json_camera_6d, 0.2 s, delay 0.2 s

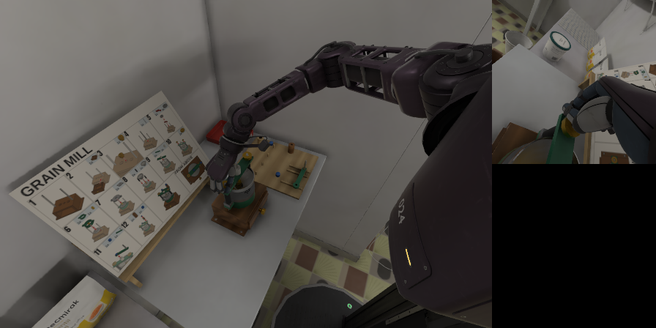R -56 66 664, 5 68 73, -65 58 -49, 0, tips 26 47 96, 18 45 103, 5 50 105, -8 35 47, -19 35 43. Base. Camera 742, -4 -67 -74
{"arm": {"position": [-0.056, 0.066, 0.664], "rotation": [0.758, 0.454, -0.468, -0.651, 0.576, -0.494], "gripper": 0.000, "thumb": [0.026, 0.047, 0.096], "index": [0.018, 0.045, 0.103], "middle": [0.005, 0.050, 0.105], "ring": [-0.008, 0.035, 0.047], "little": [-0.019, 0.035, 0.043]}, "base": [0.000, 0.000, 0.000]}

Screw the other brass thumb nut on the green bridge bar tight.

{"arm": {"position": [-0.053, 0.061, 0.667], "rotation": [0.756, 0.455, -0.471, -0.653, 0.579, -0.488], "gripper": 0.047, "thumb": [0.012, 0.008, 0.105], "index": [0.019, 0.068, 0.104], "middle": [0.005, 0.066, 0.105], "ring": [-0.008, 0.034, 0.053], "little": [-0.018, 0.032, 0.050]}, "base": [0.000, 0.000, -0.001]}
